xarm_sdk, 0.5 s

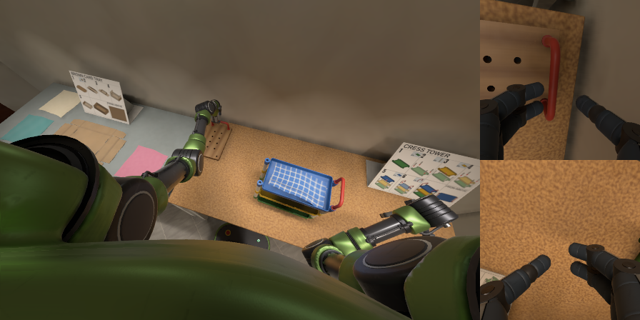R 332 -583 213, 0 0 -100, -37 93 0, 20, tips 0 -19 145, 12 18 147, -12 18 147. L 779 314 124, 29 -2 -96, 95 -8 29, 35, tips 0 27 146, 12 -26 146, -12 -25 147. Base. Camera 97 14 925, 45 10 -89, 22 -97 0
right.set_servo_cartesian([332.4, -583.4, 212.5, -179.8, 0.1, -158.1])
right.set_gripper_position(135)
right.move_thumb(0.0, -19.0, 145.0)
right.move_index(11.5, 18.0, 146.8)
right.move_middle(-11.5, 18.5, 146.9)
left.set_servo_cartesian([779.1, 313.9, 124.4, 163.2, 0.0, 85.3])
left.set_gripper_position(236)
left.move_thumb(0.0, 26.5, 145.6)
left.move_index(11.5, -25.8, 146.4)
left.move_middle(-11.5, -25.4, 146.8)
base.move(0.0, 0.0, 0.0)

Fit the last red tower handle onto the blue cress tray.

right.set_servo_cartesian([332.4, -583.6, 212.4, -179.8, 0.2, -158.1])
right.set_gripper_position(139)
right.move_thumb(0.0, -19.0, 144.9)
right.move_index(11.5, 18.3, 146.9)
right.move_middle(-11.5, 18.4, 147.0)
left.set_servo_cartesian([780.5, 315.0, 116.5, 163.2, -0.1, 85.3])
left.move_thumb(0.0, 26.6, 145.5)
left.move_index(11.5, -25.9, 146.3)
left.move_middle(-11.5, -25.5, 146.7)
base.move(0.1, 0.0, 0.0)
